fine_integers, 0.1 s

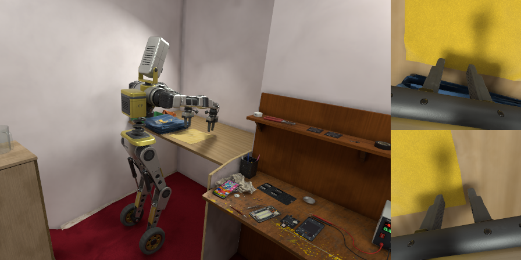R 584 -86 875, -4 5 -100, 98 18 -3, 40. L 465 82 884, -3 -6 -100, -98 -18 4, 38. Base. Camera -720 -1420 1492, 61 72 -32, 77 -63 6
58358,-8646,87530,-19693,-23679,-147,3997,46523,8176,88376,23651,-19733,201,3785,0,0,0

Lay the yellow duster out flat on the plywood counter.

58487,-8586,87331,-19689,-23678,-147,3997,50001,8403,87977,23685,-19761,262,3785,-10,0,-1
